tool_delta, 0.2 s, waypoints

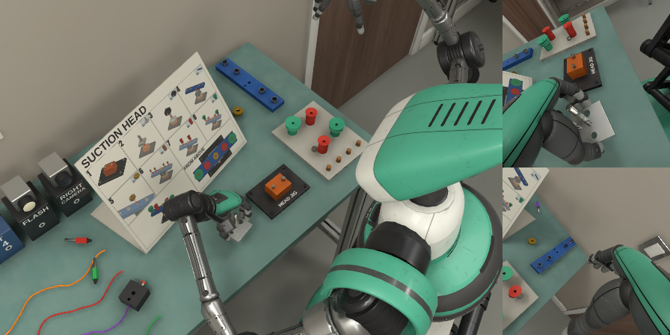R 209 930 1056, 0 100 0, -88 0 48, 96, tips 15 -12 123, 21 106 124, 4 106 125, -13 107 122, -28 104 102. L -44 1187 631, 16 98 -12, -58 -1 -82, 53, tips 15 -12 124, 24 -79 126, 6 -79 125, -10 -43 56, -22 -42 51. Base. Camera 2099, 0 83 56, 100 1 0

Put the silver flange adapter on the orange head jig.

R500500500500500500500 L505437491499499509486t502477496i499511499m499511498r500500500l500500500 B500500500
